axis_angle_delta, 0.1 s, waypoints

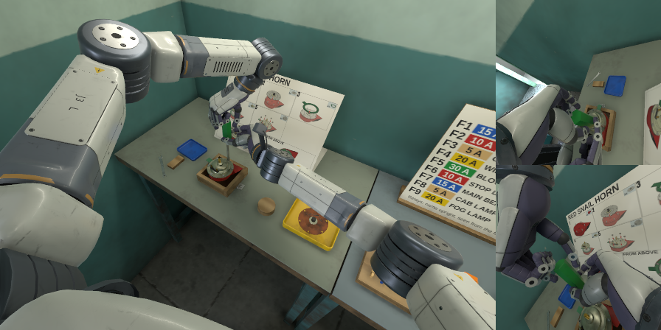R 605 317 164, -3 95 -31, 100 3 0, 11, tips 15 29 124, 15 65 125, 6 45 63, -10 43 56, -22 42 50. L 606 322 207, 0 0 -100, 55 -84 0, 24, tips 15 -19 124, 15 -74 126, 6 -44 74, -10 -40 66, -22 -39 60. Base. Head 24 48. Camera 122 32 645, 61 27 -74, 41 -91 0

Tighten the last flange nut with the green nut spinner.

right position: 0.0 0.0 0.0; gripper: 0.0; thumb: 0.0 0.1 0.0; index: 0.1 -0.2 0.0; middle: 0.0 0.0 0.0; ring: 0.0 -0.1 0.0; little: 0.1 -0.1 0.1
left position: 0.0 0.1 0.0; rotation: -0.05 -0.12 -0.99 0.3; gripper: 1.6; thumb: 0.0 -0.5 0.0; index: 0.0 0.5 0.0; middle: 0.0 0.0 0.0; little: 0.0 0.0 -0.1
base: 0.0 0.0 0.0
head: -0.1 0.0
